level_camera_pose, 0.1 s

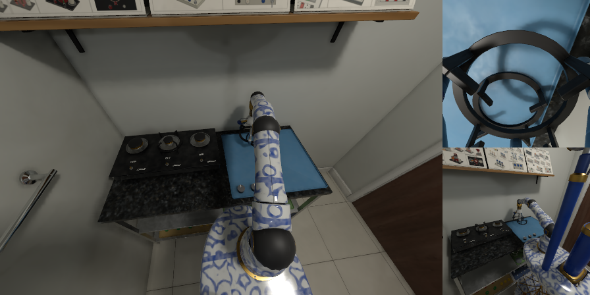R 193 675 700, 1 100 1, 21 -1 98, 142, tips 0 -82 146, 70 40 146, -71 41 146. Base. Camera 761, 0 76 65, 100 0 0
R548669425501600501521499598142t500500500i500500500m500500500 B500500500

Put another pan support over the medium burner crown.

R544663424502600501521499598133t500509502i488493504m513491505
